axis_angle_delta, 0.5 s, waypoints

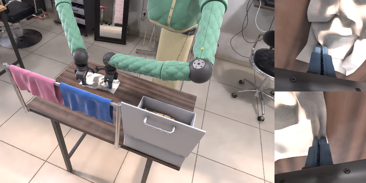R 719 -194 774, -2 -1 -100, 86 51 -2, 3. L 629 -51 774, 0 1 -100, -89 -46 -1, 2. Camera 1330 587 1653, -62 -38 -69, -60 80 10

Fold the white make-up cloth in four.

right position: -0.3 -0.5 1.6; rotation: 0.17 -0.24 -0.96 2.7; gripper: 0.5
left position: -0.2 0.1 1.5; rotation: -0.21 0.25 -0.95 1.5; gripper: 0.4
